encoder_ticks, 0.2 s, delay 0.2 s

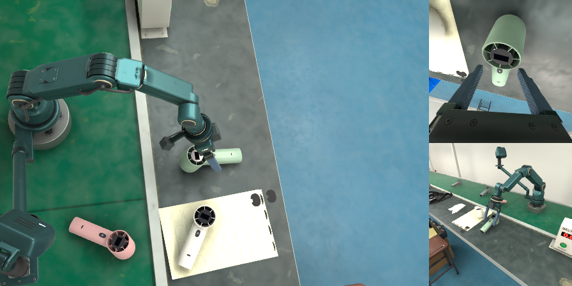R joints 13 47 74 -4 38 -16, 424 -146 52, 35 -12 -93, -7 98 -16, 69. Camera 193 -513 1260, 18 31 -93, 98 -15 14
2191,2578,2885,2003,2485,1867,69

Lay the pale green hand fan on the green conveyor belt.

2193,2638,2853,2001,2455,1868,69
